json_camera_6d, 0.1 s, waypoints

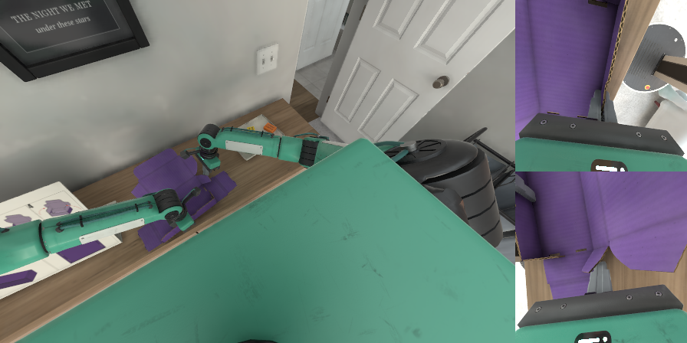R -226 9 824, -27 65 71, -65 -67 36, 0. L -271 201 749, 0 49 87, 66 66 -37, 3. Base. Camera 767, 0 -49 -87
{"right": {"position": [-0.226, 0.009, 0.824], "rotation": [-0.708, 0.371, -0.601, -0.654, -0.665, 0.361], "gripper": 0.000}, "left": {"position": [-0.271, 0.201, 0.749], "rotation": [0.755, -0.571, 0.322, 0.656, 0.656, -0.374], "gripper": 0.003}, "base": [0.000, 0.000, 0.000]}

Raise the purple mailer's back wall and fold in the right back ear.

{"right": {"position": [-0.233, 0.028, 0.816], "rotation": [-0.705, 0.366, -0.607, -0.656, -0.662, 0.363], "gripper": 0.000}, "left": {"position": [-0.271, 0.205, 0.756], "rotation": [0.756, -0.573, 0.317, 0.655, 0.654, -0.378], "gripper": 0.000}, "base": [0.000, 0.000, 0.000]}
